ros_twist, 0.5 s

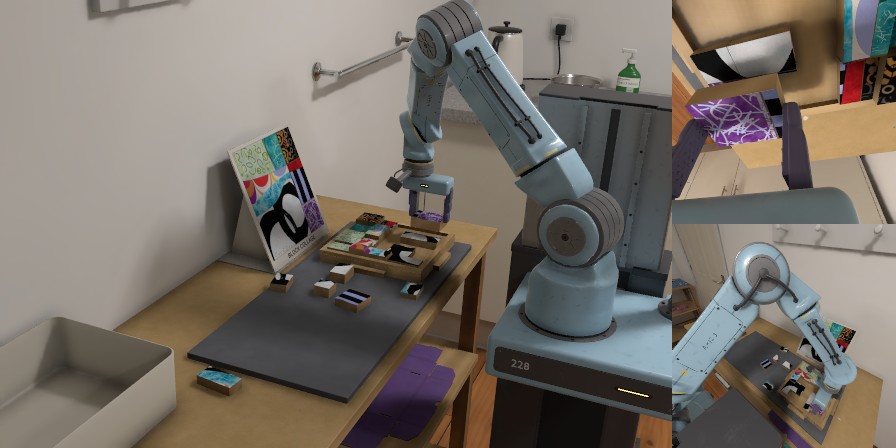R -229 -389 96, 0 0 -100, -1 -100 0, 66. Camera 1424 166 757, -85 -38 -37, -42 91 3

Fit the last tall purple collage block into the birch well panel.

twist: {linear: {x: -0.020, y: 0.000, z: -0.020}, angular: {x: -0.01, y: 0.01, z: 0.01}}
gripper: {position: 0.057}
